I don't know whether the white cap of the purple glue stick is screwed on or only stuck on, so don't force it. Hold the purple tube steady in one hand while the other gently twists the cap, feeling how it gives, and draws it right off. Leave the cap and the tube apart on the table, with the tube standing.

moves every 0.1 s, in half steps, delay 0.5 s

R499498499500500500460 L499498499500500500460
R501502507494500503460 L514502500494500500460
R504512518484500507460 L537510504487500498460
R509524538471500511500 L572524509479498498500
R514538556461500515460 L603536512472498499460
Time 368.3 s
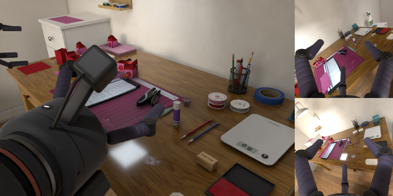C528 R487538320540511591591497460102e441449247 L410547416598507521521498402102e329458399

R518546565456498517460 L626546516468498498470
R520550570453498520475 L637552516466498499500
R520552570453498520500 L640556516465496498500
R520554570453500520500 L638558515463496499500
R518554568451500519500 L637562516463496499500
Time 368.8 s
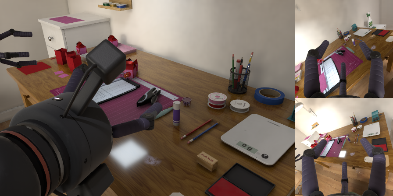C528 R488541324540521589592496460080e440447248 L417549417598508521521491403072e332459401

R517556567450500520500 L635564514463498499500
R517556567451500519500 L634568516463498499500
R517556567453500520500 L633572514463496499500
R514548556459500517500 L613564514469496499500
R512536541470500512500 L583548509477498499500
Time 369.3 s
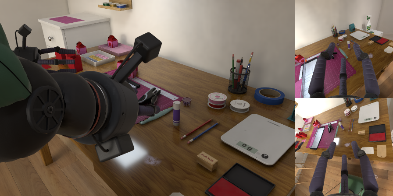C528 R493552338534552578593497462045e441445255 L444560420597512520522468408052e352469409

R508522526479500507500 L552532505484498498500
R507512519484500504500 L537522504489498500500
R504510516487500504500 L530518502492498500500
R502516517489500505500 L531520504492500500500
R502518517489500505500 L531520504492500500500
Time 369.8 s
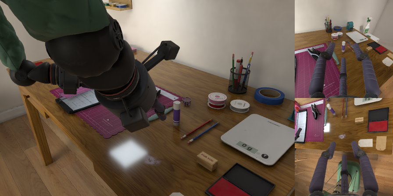C528 R496563351524578558593498464045e450447268 L469574423597516518523447419052e373483411

R502518517487498507500 L534522504489500500500
R505526528479498509500 L554540507483498500500
R510540543467498515500 L579562510475498499500
R513552557460498519500 L599586514469498499500
R514556564453498520500 L604600514466498499500
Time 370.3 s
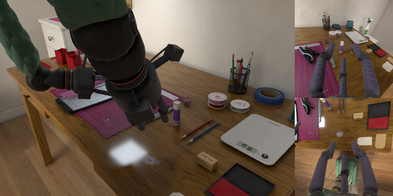C528 R498567355522584549593497464045e457447277 L477579424597516517524441423052e381489411

R513554560453498520500 L593602511465496498500
R512546553454498519500 L578596506465496498500
R508536540459500517500 L555582503468496498500
R504526530464500515500 L537564504473496498500
R501514518476500509500 L520540500483498500500
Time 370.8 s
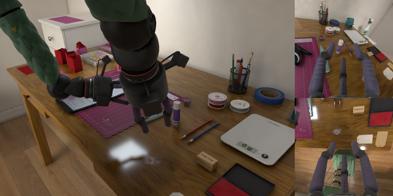C528 R500575362514594532594498465045e462452288 L491590426597518515524430433052e389499411

R500506508 L508520500
hold
hold
hold
hold
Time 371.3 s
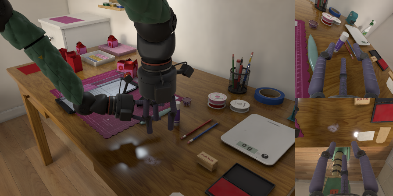C528 R502583372501600504594501466045e467467308 L505608428597520513524417450052e400520408

hold
hold
R500494497 L496494498
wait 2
L497494497
hold
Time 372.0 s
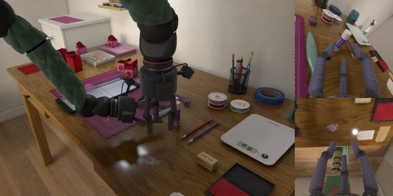C528 R502584373500600500594500466045e467470311 L506610428597521512524416452052e401523408

hold
L499496499
L506502500
L518512502
L534522504499500499500
L548526504
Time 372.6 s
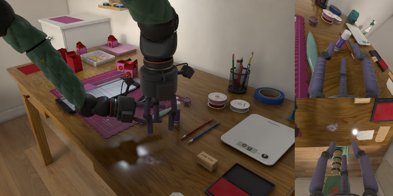C528 R503584372500600500594500466045e467470311 L505609428597521512524416452052e400522408

L555524506
L558518506
L552512505
L542506504
L530504502
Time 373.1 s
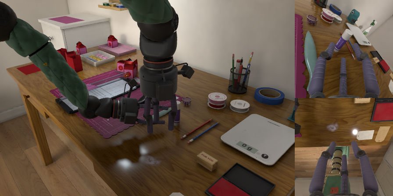C528 R503584372500600500594500466045e467470311 L509612428597521512524415453052e402525407

L518500502
L511498500
hold
hold
hold
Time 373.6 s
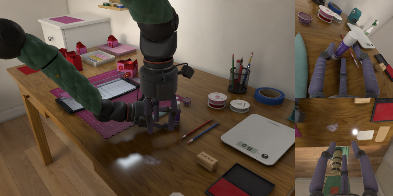C528 R503584372500600500594500466045e467470311 L519616429597520512524415453052e407535402

L497496500499500501476
hold
hold
L497496500500500500500
hold
hold
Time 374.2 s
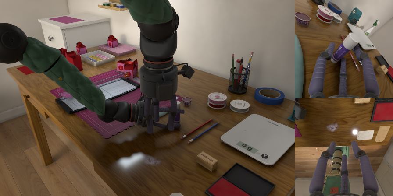C528 R503584372500600500594500466045e467470311 L521616430597520512524415453052e408538400

hold
hold
L497496497500500500492
hold
hold
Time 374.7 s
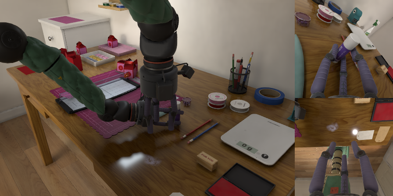C528 R503584372500600500594500466045e467470311 L521616430597521512524415453034e408537400

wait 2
R499496523 L494492494500502500500
R500496550 L488486484500504500500
R502500586 L471482464501510499500
R502506612 L453480440501516499500
R503512627499500499500 L440486422501522499500
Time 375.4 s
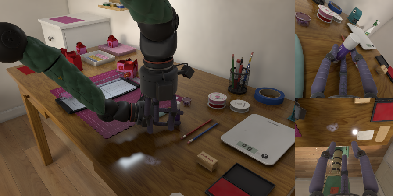C528 R503584372500600500594500466045e467470311 L521616430597521512524415453034e408537400

R501520632 L433490415500524500500
R501526623 L434500416500524500500
R502532606 L441506424500522500500
R501534579 L456512442500516500500
R500534552 L473512463499512499500
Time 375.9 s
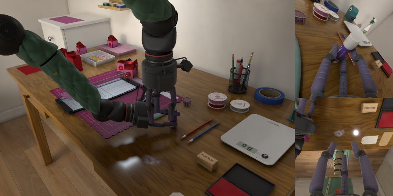C528 R504584386500600500594500466045e466475318 L517614424598521507522415452034e407533402

R498524527 L486508480
R498512510
hold
hold
hold
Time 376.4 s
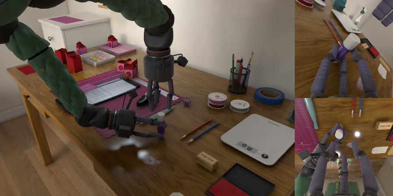C528 R504590408500600499594500466045e462497336 L506615410598521494515415449034e403526405

hold
hold
hold
R499496496
hold
hold
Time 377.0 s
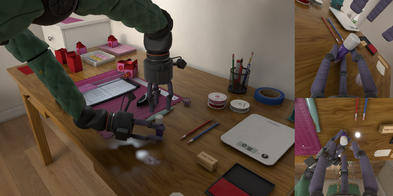C528 R504593410500600500594500466045e461503339 L505616409598520492513415449034e402527406

hold
R499518496
R497540497
R497558497
R497558497
R497544497
R499526496
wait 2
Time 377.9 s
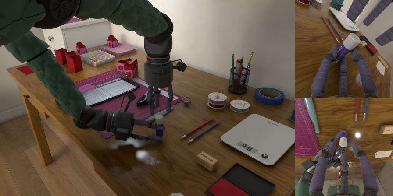C528 R504596410500600500594500466045e461504339 L505616408598520492513415449034e402527406

R499504496501502501474
hold
hold
R497502497501500499500
hold
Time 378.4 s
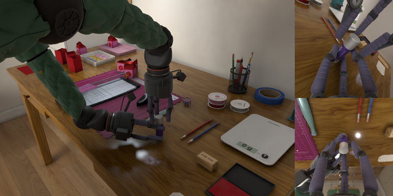C528 R504603410500600500594500466045e461510340 L505616408598520492513415449034e402527406

R499502499
hold
hold
R499498496500500500495
hold
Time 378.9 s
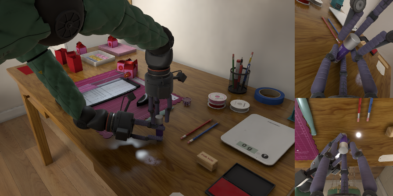C528 R504604410499600500594501466028e461511340 L505616408598520492513415449034e402528406

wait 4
R497498497499476499500 L499498499500500500500
R497498497499452499500
R497498497500426500500
R497498497500410500500
R499498496500402500500
R499498496500400500500
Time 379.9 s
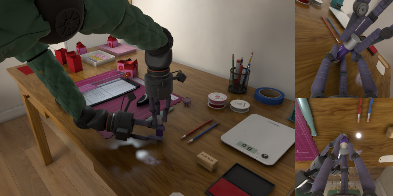C528 R504604410500600501594500466024e461510340 L505616408598520492513415449034e402527406

R499496496500412500500
R497494497500426500500
R499490499500438500500
R499488499500444500500
R499486499500446500500
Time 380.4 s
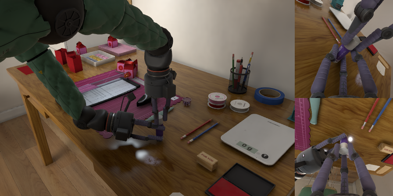C528 R504604410500600500599500510024e461510340 L505616408598520492513415449034e402527406

R499488496500448500500
R499488496500462500500
hold
hold
hold
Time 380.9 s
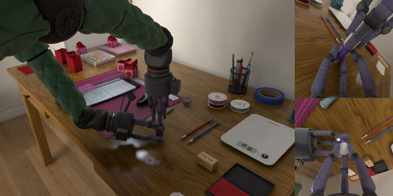C528 R504603410500600500581500558023e461510340 L505616408598520492513415449034e402527406

hold
R497488497
R497480497
R497470497
R500464494
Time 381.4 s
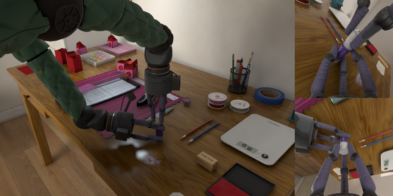C528 R504602410500600500565500576023e461509340 L505616408598520492513415449034e402527406

R509462483
R519464465
R537482437
R552504412
R557538404
R554568409
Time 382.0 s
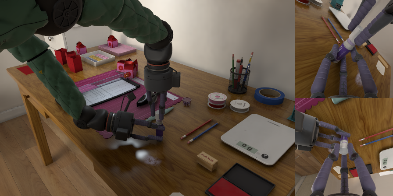C528 R504599410500600500565500576023e461506339 L505616408598520492513415449034e402527406

R540598432
R525612454
R512606475
R503586489
R502554496
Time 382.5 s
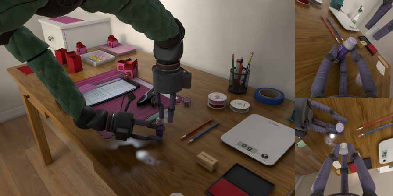C528 R512597398500600500565500576023e467499332 L505616408598520492513415449034e402527406

R499530499
R497514497
hold
hold
R497500497500500500521 L499498499500500500517
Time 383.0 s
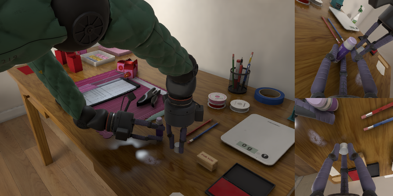C528 R517617389499600500565501576023e472511329 L505616408598521492514415449034e402527406

hold
hold
hold
hold
hold
R499492499 L496496498
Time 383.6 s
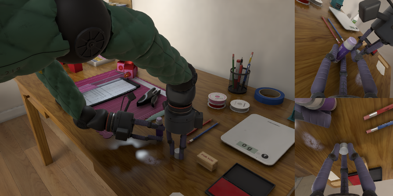C528 R517621389500600500565500576023e472514329 L505616408598520492513415449034e402527406

R499480499 L483494500
R499464499501500499500 L466490502
R497444497507500493500 L443482504500500503500
R499428496514500486500 L428478505501500507500
R500414492522500479500 L416470505502500520500
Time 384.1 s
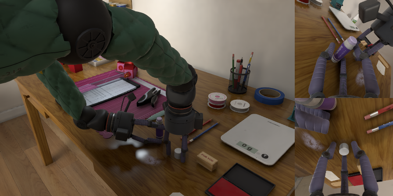C528 R517622389500600500565500576044e472514329 L505616408598521492513415449051e402527406

R503404486529500472500 L408462505503500533500
R502400479532500470500 L408450505503500544500
R501402472533500468500 L412440504503500547500
R498414469532500470500 L429438501503500547500
R498430466529500472500 L445440500503502544500
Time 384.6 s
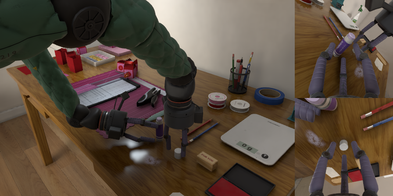C528 R517615389503600503565496576044e472506327 L498615409597522492515415449051e398523409

R497444467526500475500 L459446500502502540500
R497456467525500477500 L469450502502502537500
R495466472520498481500 L479458501503500533500
L486472500502500523500
hold
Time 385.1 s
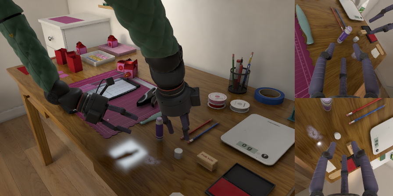C528 R518597385523595522561468572044e471481314 L481606410589546493536423447051e388499412

hold
hold
hold
R497496497
hold
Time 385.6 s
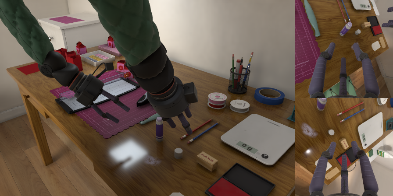C528 R518588380537585537554448566044e468472304 L475597411575565494552435445051e385482407

hold
R496498498
hold
hold
hold
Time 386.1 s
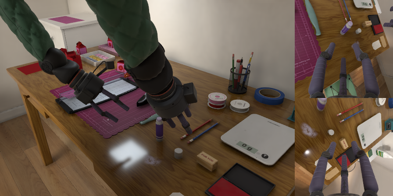C528 R518588379537585537554447566044e468472304 L474597411574567494554436445051e385481407

hold
hold
hold
hold
hold
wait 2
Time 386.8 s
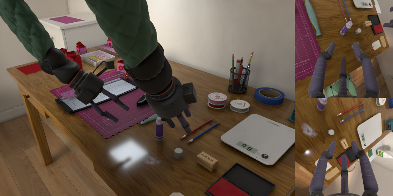C528 R518588379537585537554447566044e467472304 L474597411574567494554436445051e385481407

hold
hold
hold
hold
hold
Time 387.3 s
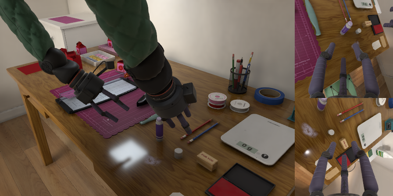C528 R518588379537585537554447566044e467472304 L475597411574567494554436445051e385481407

done
